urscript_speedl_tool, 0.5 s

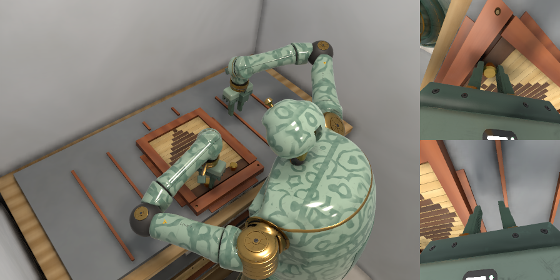R 149 1037 1053, 0 100 -1, 78 1 62, 35. L 41 1074 735, 1 100 0, -89 1 45, 27. Base. Camera 1137, 4 76 65, 100 -5 0

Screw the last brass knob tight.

speedl(in_tool([0.000, 0.000, 0.000, 0.00, 0.00, 0.00]), a=5) # right
rq_move(174) # right
speedl(in_tool([-0.001, 0.001, 0.000, 0.01, -0.01, 0.86]), a=5) # left
rq_move(212) # left
set_base([0.000, 0.000, 0.000])
